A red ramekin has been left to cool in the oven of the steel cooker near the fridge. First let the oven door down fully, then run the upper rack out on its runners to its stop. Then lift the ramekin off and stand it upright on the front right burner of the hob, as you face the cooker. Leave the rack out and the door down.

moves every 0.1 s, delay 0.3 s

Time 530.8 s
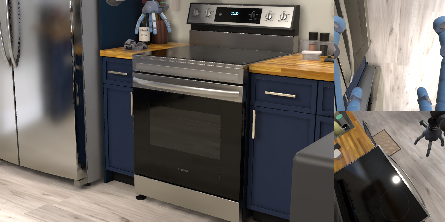C513 R480558958504600497401503485150t500414647i586500647m500586647r414500647e427517998

hold
R504500497499500498500t500504500i496500500m500496500r504500500
R510499492496501495500t500507500i493500500m500493500r507500500
R514498489495501493500t500510500i490500500m500490500r510500500
R515497489495501492500t500510500i490500500m500490500r510500500
R511497492496501494500t500509500i489500500m500489500r511500500
R505499497t500507500i489500500m500489500r511500500
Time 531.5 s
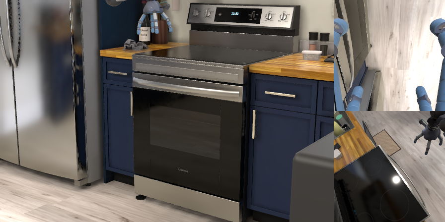C513 R484557955510599493401509485142t500421647i579500647m500579647r421500647e427517998

Rt500505500i489500500m500489500r511500500
Rt500505500i489500500m500489500r511500500
Rt500506500i489500500m500489500r511500500
Rt500507500i489500500m500489500r511500500
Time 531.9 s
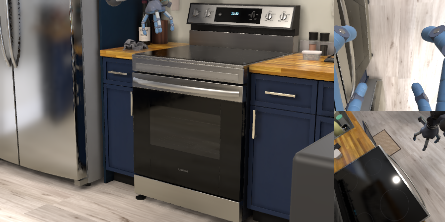C513 R487557953515598489402513486119t500431647i566500647m500566647r434500647e428517998

Rt500508500i489500500m500489500r511500500
Rt500509500i489500500m500489500r511500500
Rt500509500i488500500m500488500r512500500
Rt500509500i495500500m500495500r505500500 B500496504
